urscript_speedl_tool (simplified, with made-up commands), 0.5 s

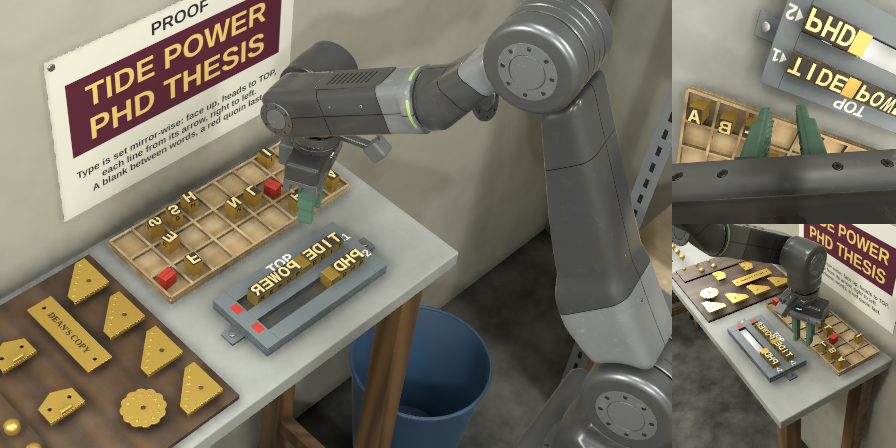R 51 1089 1095, 0 100 0, -32 0 -95, 24. Camera 1149, 6 71 70, 100 -8 0

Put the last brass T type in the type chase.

speedl(in_tool([-0.042, -0.066, 0.007, 0.00, 0.00, -1.63]), a=5)
rq_move(199)
